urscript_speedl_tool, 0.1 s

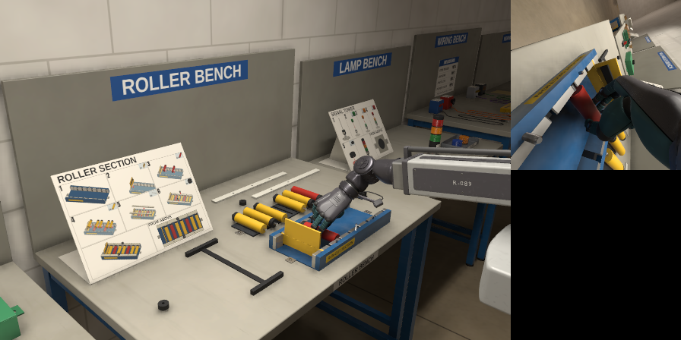R 204 656 1224, -34 89 31, -68 0 -73, 25, tips 15 27 122, 24 68 123, 6 66 123, -8 29 64, -17 30 57. Base. Camera 704, 0 35 94, 100 -1 0

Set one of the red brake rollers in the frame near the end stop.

speedl(in_tool([0.000, 0.000, 0.000, 0.00, 0.00, 0.00]), a=5)
rq_move(196)
set_thumb([-0.016, -0.214, 0.074])
set_index([0.023, 0.122, 0.030])
set_middle([0.003, 0.103, 0.035])
set_ring([0.000, 0.000, 0.000])
set_little([0.000, 0.000, 0.000])
set_base([0.000, 0.000, 0.00])
